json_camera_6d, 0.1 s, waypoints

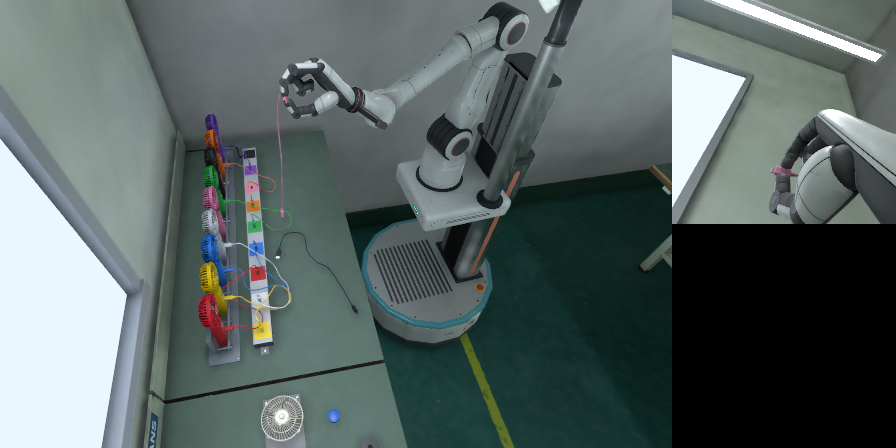R -130 -296 956, -89 42 -18, -23 -75 -63, 0, tips 25 53 154, 26 80 156, 9 64 89, -15 61 79, -31 60 72. Base. Camera 1137, -1 -64 -77
{"arm": {"position": [-0.130, -0.296, 0.956], "rotation": [0.399, 0.516, -0.758, -0.227, -0.746, -0.627], "gripper": 0.000, "thumb": [0.025, 0.053, 0.154], "index": [0.026, 0.080, 0.156], "middle": [0.009, 0.064, 0.089], "ring": [-0.015, 0.061, 0.079], "little": [-0.031, 0.060, 0.072]}, "base": [0.000, 0.000, 0.000]}

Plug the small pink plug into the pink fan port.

{"arm": {"position": [-0.153, -0.337, 0.993], "rotation": [0.234, 0.400, -0.886, -0.256, -0.854, -0.453], "gripper": 0.000, "thumb": [0.026, 0.066, 0.147], "index": [0.029, 0.068, 0.148], "middle": [0.009, 0.064, 0.089], "ring": [-0.015, 0.062, 0.079], "little": [-0.030, 0.059, 0.074]}, "base": [0.000, 0.000, 0.000]}
